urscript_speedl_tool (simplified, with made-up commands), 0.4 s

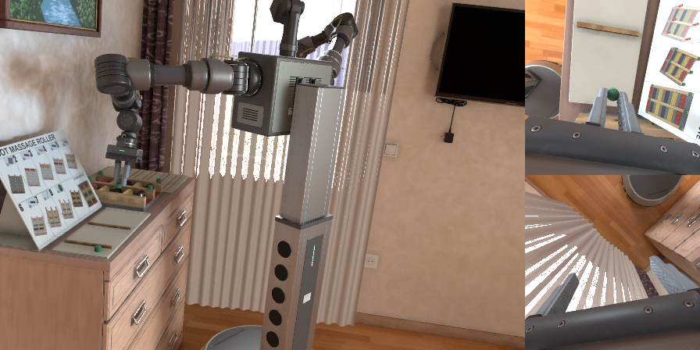R 154 254 2379, 0 100 0, -64 0 -77, 110. L -434 479 1630, -5 96 -26, -98 0 18, 17. Base. Camera 601, 3 24 97, 99 -11 0

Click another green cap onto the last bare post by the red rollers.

right: speedl(in_tool([0.000, 0.000, 0.000, 0.00, 0.00, 0.00]), a=5)
right: rq_move(0)
left: speedl(in_tool([-0.177, 0.115, -0.049, 0.03, 0.01, -0.10]), a=5)
left: rq_move(255)
set_base([0.000, 0.000, 0.000])
